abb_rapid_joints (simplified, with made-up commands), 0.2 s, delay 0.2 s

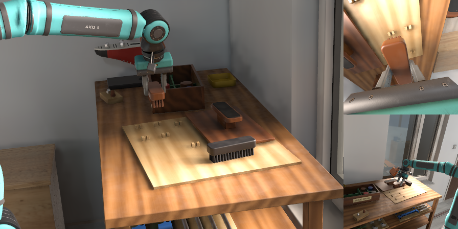R joints 11 -5 107 17 74 -78, 622 -45 952, 14 26 -95, -89 46 0, 44. Base. Camera -363 -1482 1472, 56 76 -33, 79 -61 -7
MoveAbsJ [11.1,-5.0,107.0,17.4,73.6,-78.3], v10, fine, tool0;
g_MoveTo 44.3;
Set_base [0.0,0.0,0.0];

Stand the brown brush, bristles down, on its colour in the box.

MoveAbsJ [0.3,1.2,100.6,16.6,70.0,-66.3], v300, fine, tool0;
g_MoveTo 35.7;
Set_base [0.0,-0.1,0.0];
